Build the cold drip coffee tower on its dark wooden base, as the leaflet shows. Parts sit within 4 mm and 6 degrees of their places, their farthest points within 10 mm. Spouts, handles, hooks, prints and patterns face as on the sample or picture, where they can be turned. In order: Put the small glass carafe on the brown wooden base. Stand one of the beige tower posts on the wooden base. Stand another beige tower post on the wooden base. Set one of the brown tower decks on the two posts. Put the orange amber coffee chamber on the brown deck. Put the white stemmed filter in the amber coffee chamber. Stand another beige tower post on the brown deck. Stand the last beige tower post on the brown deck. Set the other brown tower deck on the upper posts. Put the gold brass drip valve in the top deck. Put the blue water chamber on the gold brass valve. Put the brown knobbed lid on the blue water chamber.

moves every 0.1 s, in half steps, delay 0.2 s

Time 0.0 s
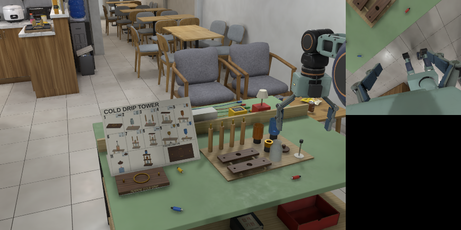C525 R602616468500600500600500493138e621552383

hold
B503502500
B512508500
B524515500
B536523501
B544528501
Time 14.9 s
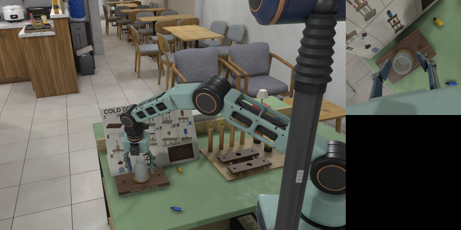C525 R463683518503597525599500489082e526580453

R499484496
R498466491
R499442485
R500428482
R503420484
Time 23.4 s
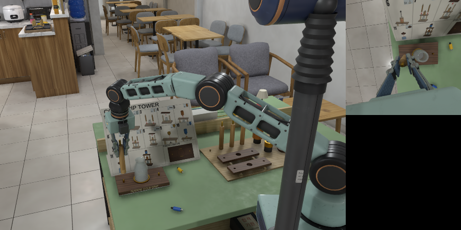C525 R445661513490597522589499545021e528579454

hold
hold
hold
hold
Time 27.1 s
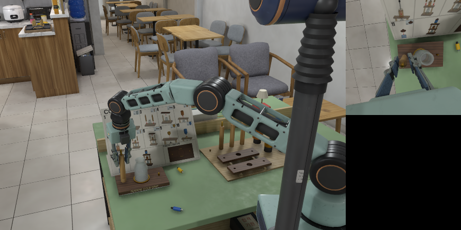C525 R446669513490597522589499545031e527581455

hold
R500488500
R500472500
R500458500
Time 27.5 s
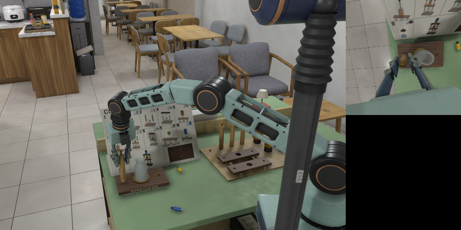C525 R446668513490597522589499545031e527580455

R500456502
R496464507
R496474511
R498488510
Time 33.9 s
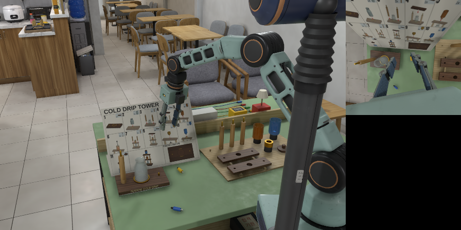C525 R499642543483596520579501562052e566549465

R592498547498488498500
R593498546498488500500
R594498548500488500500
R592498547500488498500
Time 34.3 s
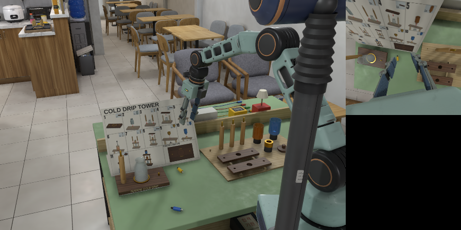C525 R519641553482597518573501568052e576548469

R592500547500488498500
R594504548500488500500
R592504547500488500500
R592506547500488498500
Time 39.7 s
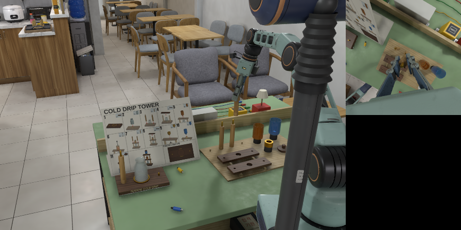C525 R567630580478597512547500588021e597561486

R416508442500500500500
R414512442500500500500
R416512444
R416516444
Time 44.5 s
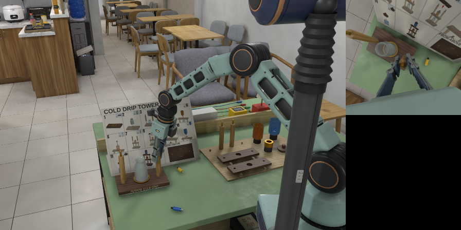C525 R481671523478597513550500587021e554559467

R500498500500500500527
R502498498498500498500
hold
hold
hold
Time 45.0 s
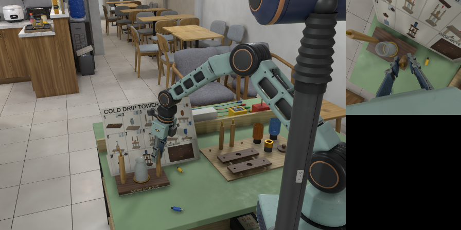C525 R481671523479597512550500587040e554559467

hold
R502484498
R507464495
R514440493
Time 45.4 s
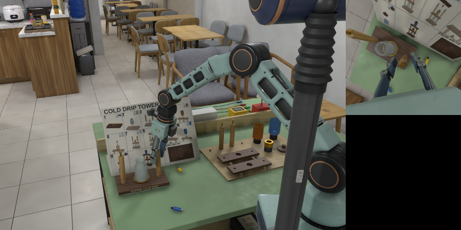C525 R481671523480597512550500587048e554558467

R518426489
R520420492
R525426497500498500528
R545450509500490500500
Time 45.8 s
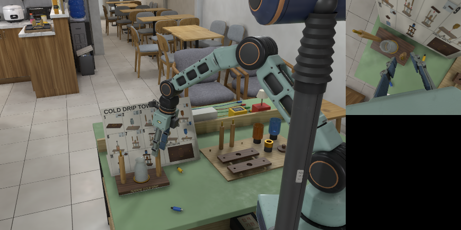C525 R484657521479597512550500587048e560550462

R567474522500482500500
R585494534498478500500
R592506539498476500500
R597514542498474500500
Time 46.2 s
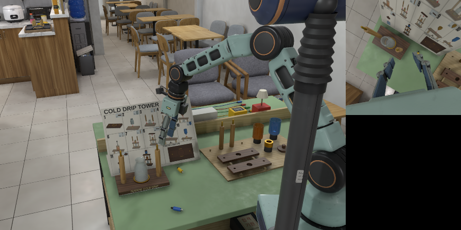C525 R496647524478597511541499591075e571545462

R596518542500472500500
R596524540500472500500
R596526540500474500500
R596530542500474500500
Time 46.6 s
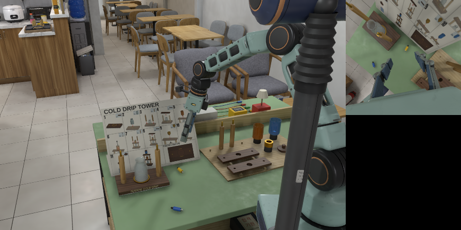C525 R517651533476597506522500598076e583545468

R594532542498474498500
R592532541498474498500
R592536541500474500500
R592538539502474500500
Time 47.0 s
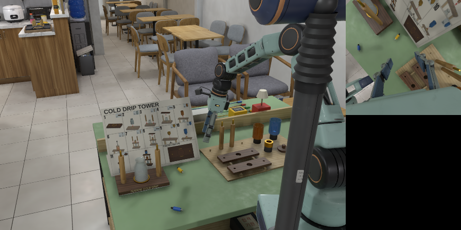C525 R538657542476597500502501600076e594550476

R592542539500474500500
R590544539500476500500
R586548538500476498500
R577550534500478498500
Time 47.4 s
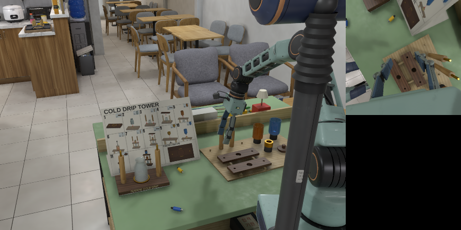C525 R558666551476597495482501598076e605558484

R565554530500482500500
R547548522502488500500
R524534511502492498500
R507516504
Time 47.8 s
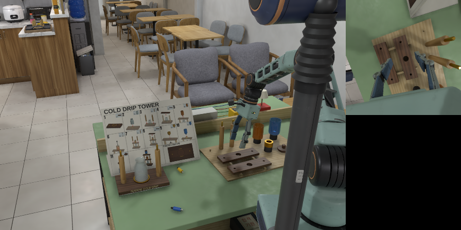C525 R574677558477597490467501594076e612569491

hold
hold
hold
hold
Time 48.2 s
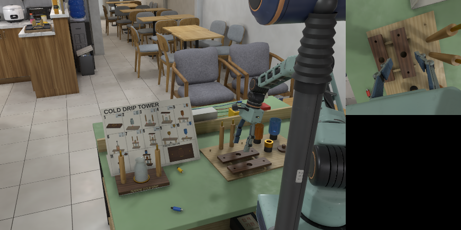C525 R576680559477597491465501594076e612570492

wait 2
R496518497
R493536496
R491548496e489520514
R489548496
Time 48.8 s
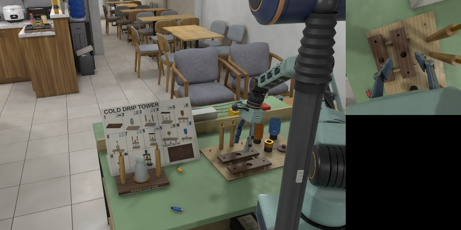C525 R576683559478597491465501594076e612572493

R489540496
R495528497
R498514500
hold
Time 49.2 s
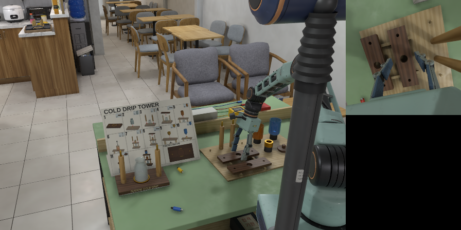C525 R573692558478597491465501594076e610576495

hold
R500500500500500500469
hold
hold
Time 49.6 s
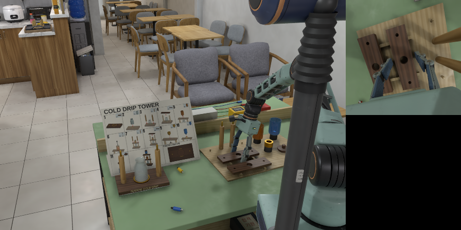C525 R573693558478597491465501594076e610576495

hold
hold
hold
hold
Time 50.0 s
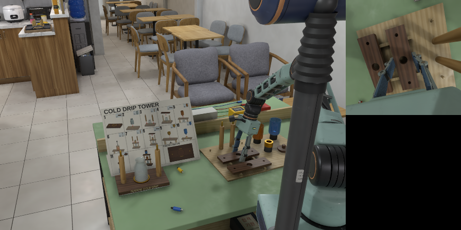C525 R573693558478597491465501594055e610576495

hold
R500482500
R498464500
R492444498
R484432497
R466422487
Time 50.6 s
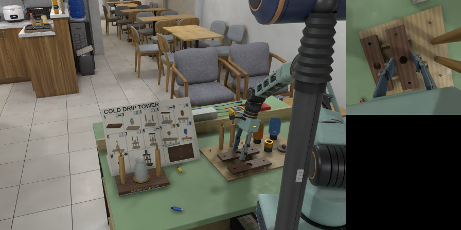C525 R573688558478597491465501594055e610572493

R443422480
R426430473498502500500
R422440472
R417446469
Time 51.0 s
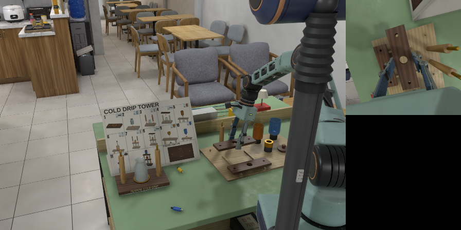C525 R564672555478597491465500594055e604562487

R413452468500502502500
R409458467
R407462467500502500500
R407466467
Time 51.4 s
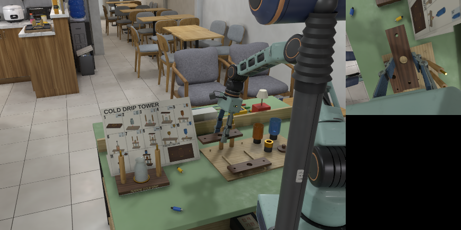C525 R545660548477597491467501594055e596556482

R407466467500502500500
R407470467
R405472466500502502500
R405474466
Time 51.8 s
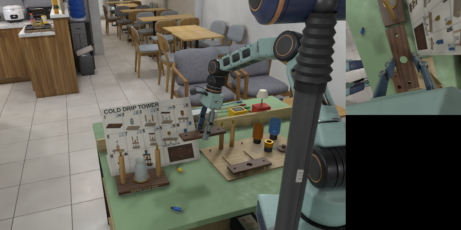C525 R524653540478597492468501595055e586554479

R405476466500502500500
R401480463500504500500
R401484463
R403486464500502502500
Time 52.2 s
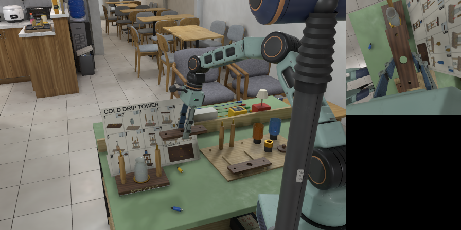C525 R503647533478597492470501595055e575555477

R403488466
R403496466500502500500
R403502466
R415512468502502502500
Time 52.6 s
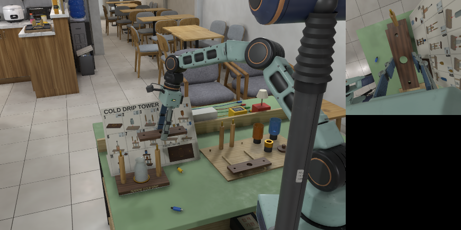C525 R482645525478597492471501596055e561561475

R433522476502502502500
R462528486
R483530494
R496518499
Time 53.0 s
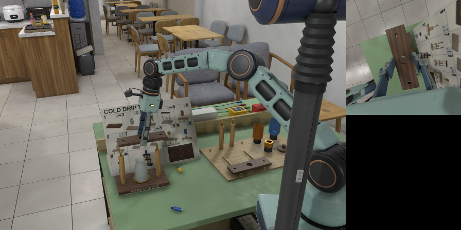C525 R465648518478597493472501596055e551568474

hold
hold
hold
hold
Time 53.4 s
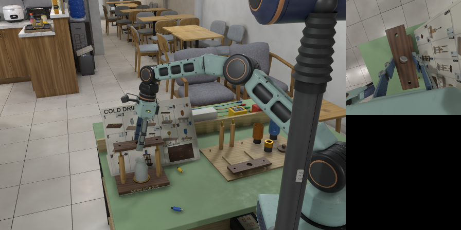C525 R464651518477597493473501596055e551569474

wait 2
R500502500
R500506500
R500510500
R500512500
R500512500
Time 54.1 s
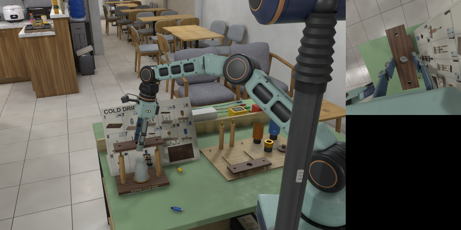C525 R464652518477597493473501596055e551569475

R500510498
R502510498
R502510500
R500514502
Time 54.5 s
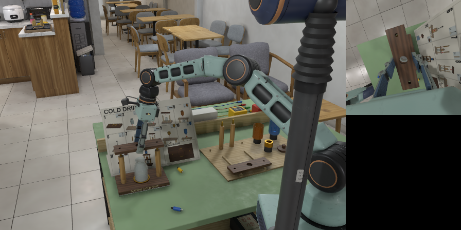C525 R464655518477597493473501596055e551570475

R500514502
R500514500
R500514500
R500514500
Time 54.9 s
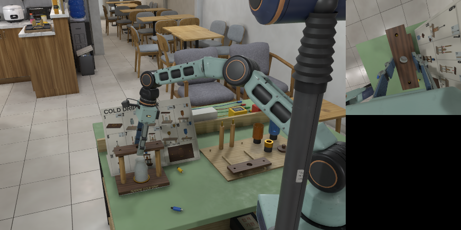C525 R464657518477597493472501596055e550571475

R500514500
R500514500
R500518500
R500524500
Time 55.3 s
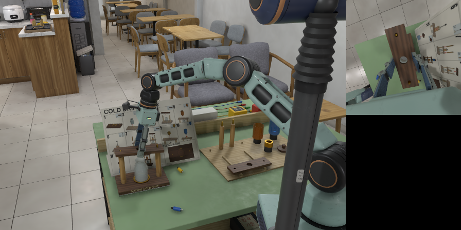C525 R464659518476597493472500596055e550571476

R500528500
R498502502500500500500
R500496500500500498500
R500496500
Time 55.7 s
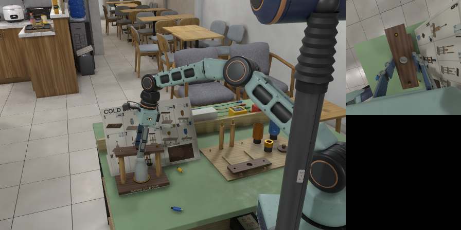C525 R463660518476597493472500596055e551571476

hold
hold
hold
R501498496
R503498495
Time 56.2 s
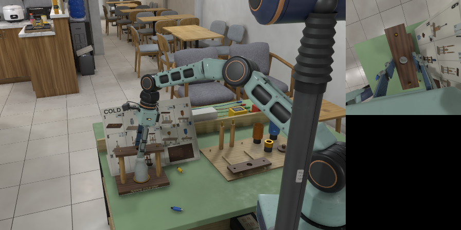C525 R464660518477597493472500596055e550571476

R503498495498500500500
R500498498
hold
R500500500500500500510
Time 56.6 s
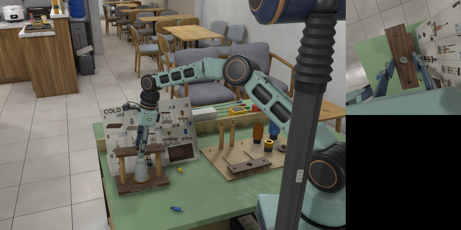C525 R464659518477597493473501596055e551571475

hold
R500500500
hold
hold
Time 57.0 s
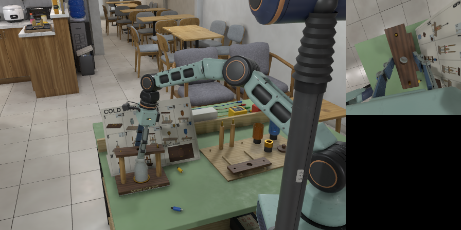C525 R464659518477597493473501596065e551571475

hold
R500486500
R498472500
R486470497
R475478493
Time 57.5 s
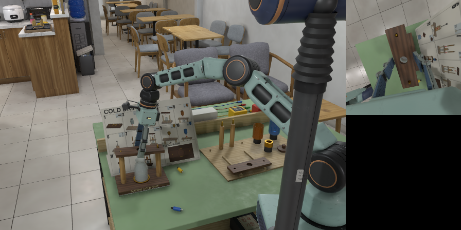C525 R464656518477597493473501596065e551570475

R461484492
R453488490
R459492492
R469496494
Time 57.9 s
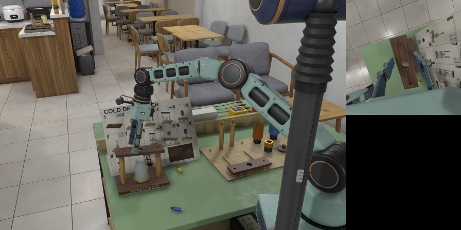C525 R456652516477597492473501596065e545575473

R482496496
hold
hold
hold
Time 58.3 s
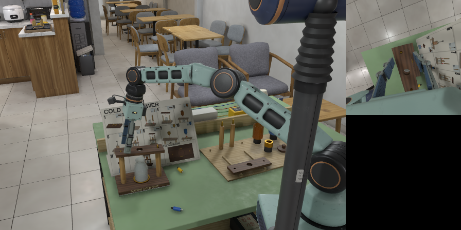C525 R452651515477597493473501596065e541579472

hold
R500500500500500500467
hold
hold
hold
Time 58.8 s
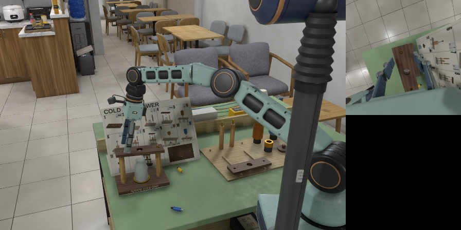C525 R452651515477597493473501596061e541578472

hold
hold
R500502500
R500506500
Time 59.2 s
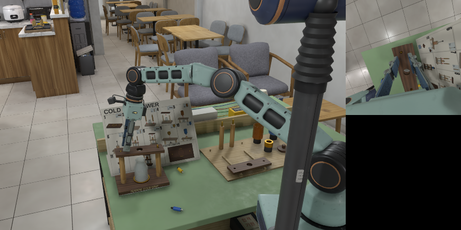C525 R452651515477597493473501596032e541579472

R500510500
R500512500
R500510500
R500514500
